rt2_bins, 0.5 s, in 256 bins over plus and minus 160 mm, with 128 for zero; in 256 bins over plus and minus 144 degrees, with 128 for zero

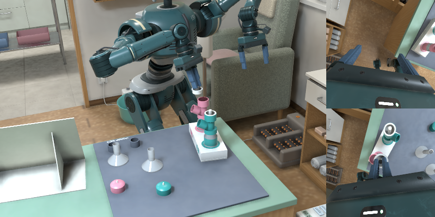R 402 -214 1031, 37 3 -93, 10 -99 0, 11. L 428 119 1020, 29 -9 -95, -28 -96 1, 104. Base. Camera 1396 -1237 1673, -68 58 -46, 67 74 -6

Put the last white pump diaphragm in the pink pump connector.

0 120 130 112 128 128 128 255 128 128 128 128 128 128 14 128 128 128
